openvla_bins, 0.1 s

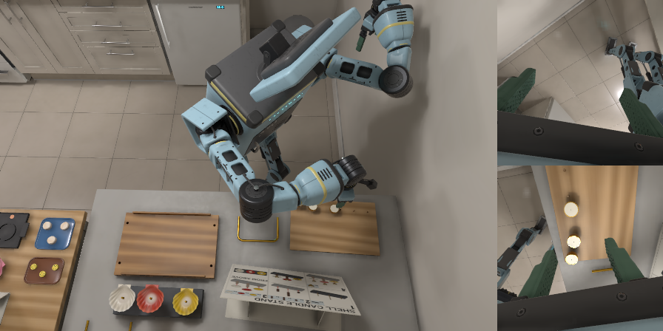R 317 108 1227, 4 45 89, 4 89 -45, 63. L 475 -496 1367, 1 45 89, -73 62 -30, 110. Base. Camera 1378, -2 -45 -89

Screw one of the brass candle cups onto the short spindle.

134 133 144 127 126 126 145 128 128 128 128 128 128 255 128 128 128
